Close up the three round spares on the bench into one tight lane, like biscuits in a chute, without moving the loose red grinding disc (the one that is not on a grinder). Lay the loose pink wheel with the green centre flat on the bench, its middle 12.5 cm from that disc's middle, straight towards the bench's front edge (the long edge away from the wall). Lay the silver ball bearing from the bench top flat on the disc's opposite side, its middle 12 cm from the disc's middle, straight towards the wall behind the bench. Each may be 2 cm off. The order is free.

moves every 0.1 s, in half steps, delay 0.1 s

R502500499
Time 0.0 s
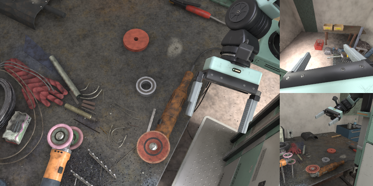C564 R547635301470540413405481525110e623556379

R501504497
R501514497e500516500
R501530497e503532501
R500544500e500544500
R500552500e492544496
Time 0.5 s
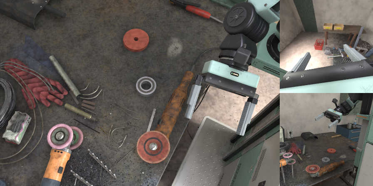C564 R547641301470540413405482525110e623562379

R502552499e492544496
R501546497e497544499
R501544497e500544500
R500544500e500544500
R502542499e503544501
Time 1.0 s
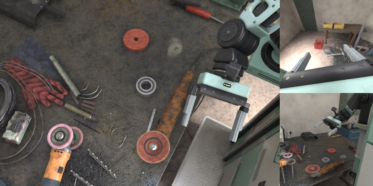C564 R547652301470540413405482525110e622571379

R502542499e503544501
R501542497e500544500
R500542500e500544500
R500534500e508544504
R502520499e510534505
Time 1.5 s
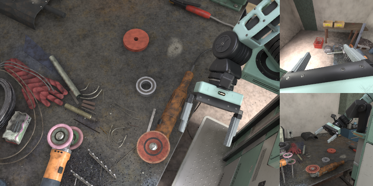C564 R547664301470540413405482524110e622582379

Re508516504
R501500497
hold
hold
hold
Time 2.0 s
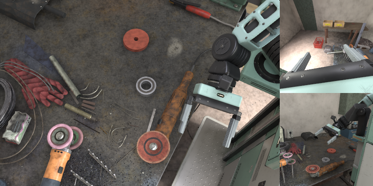C564 R547665301470540413405481525110e623586379

R488512508501502497500
R473526518501506497500
R455546533502514493500
R442560546505520490500
R435570555505526485500
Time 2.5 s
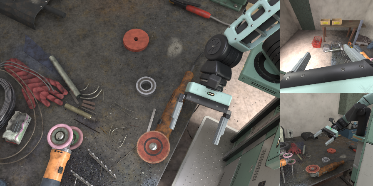C564 R540672306466542416406485531110e618586377

R435574562507532485500
R441574561508534482500
R448568561508534482500
R454566561508534482500
R460564559507534483500
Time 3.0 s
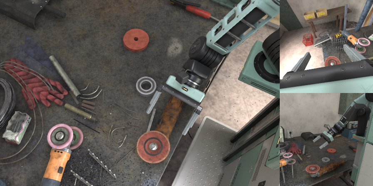C564 R525690322452553430416495555110e603589374

R465562557507534483500
R468560558508534482500
R472558559508534482500
R475558560508534482500
R479558559508534482500
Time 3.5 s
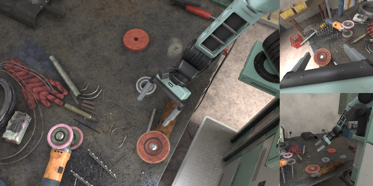C564 R516706337443565450436503577110e592593371

R481558560508534482500
R486558562507534483500
R489560565507534485500
R493560568508534482500
R495562568508532482500
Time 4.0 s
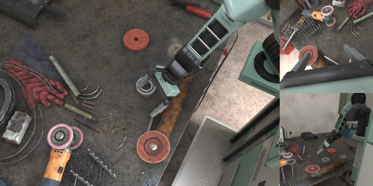C564 R512722353442577472462506593110e582598368

R497564573508534482500
R502570578508534482500e450538480
R506570583507532483500e447544477
R511572590507530485500e442550480
R516568586508528487500e443552482
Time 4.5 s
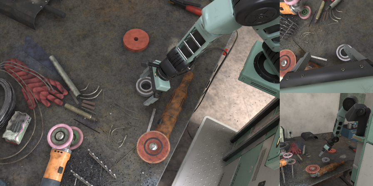C564 R511739373450587492491504600110e570607365

R517562577506524487500e448552491
R514546557504516492500e461540499
R509528537502508495500
R507514519
hold
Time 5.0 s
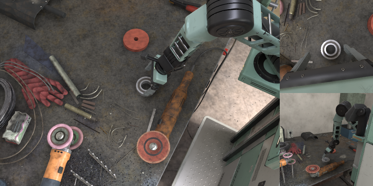C564 R514752389457590503507500600110e558618364

hold
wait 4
R503496497
hold
hold
hold
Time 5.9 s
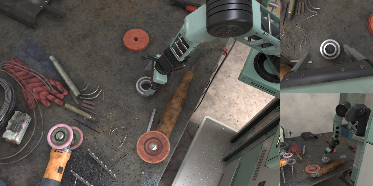C564 R515752389457590503506500600110e558618364

R503514503
R505532507
R503550509501502502500
R501558510
R500554506
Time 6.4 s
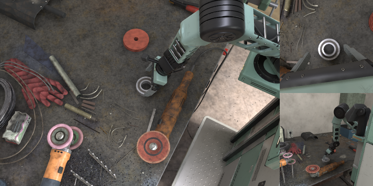C564 R515757390457590503507500600110e553624362

R498544505
R496534501
R496526499
R497516499
hold
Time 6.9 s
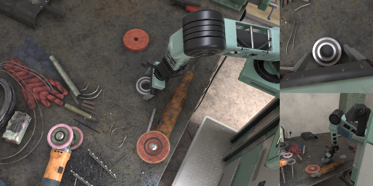C564 R514769391457590503507500600110e546636360

hold
R502498499500500500464
hold
hold
hold
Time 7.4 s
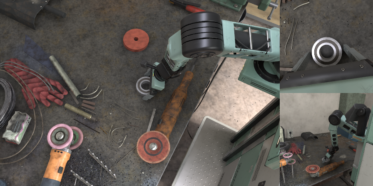C564 R514770392457590503507500600095e546637360

hold
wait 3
R501480502
R496460508
R489432523
R484416538
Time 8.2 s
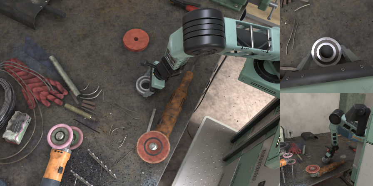C564 R514767392457590503507500600089e547633362

R471424561500502500500
R459446583500506500500
R453470600501508502500
R454486602499508503500
R451494600499510503500
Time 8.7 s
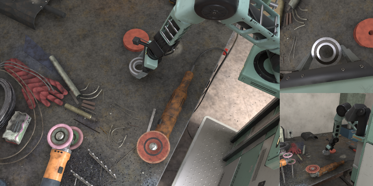C564 R505752409458590505510500599089e554621382

R454496597500510500500
R464494577500508500500
R475492556501506502500
R481492536501504502500
R482494534500504500500e511514555
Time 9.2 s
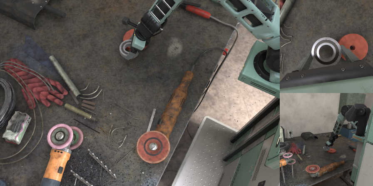C564 R495752431458590507518500598089e555624407

R481494541501506502500e507516544
R472496557501506502500e481524500
R464496572501506502500e463534473
R459500583500508500500e456546473
R457510592500510500500e457564494
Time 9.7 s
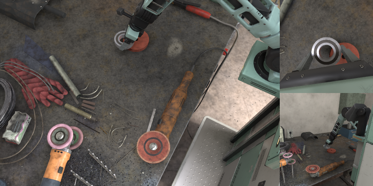C564 R488753445458590509522501598089e553629412

R457522592502510499500e461574510
R462534584503508501500e464582519
R470532564501506502500e476570523
R479526543501504502500e487552522
R489512523e493530515
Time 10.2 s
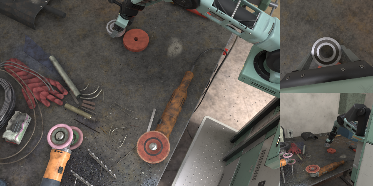C564 R478760466459591512529501596089e544648413

Re496512506
R502496499
hold
hold
R502506499
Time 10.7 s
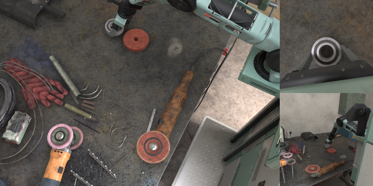C564 R476763469459590513530500595089e543652415

R502516499
R502522499
R499518498
R501516497
R501516497500500500521
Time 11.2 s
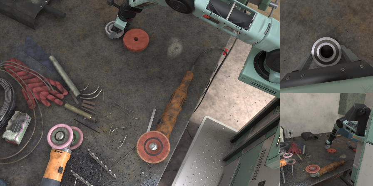C564 R476768469459590512530500595089e542655416

R502508499
hold
hold
hold
hold
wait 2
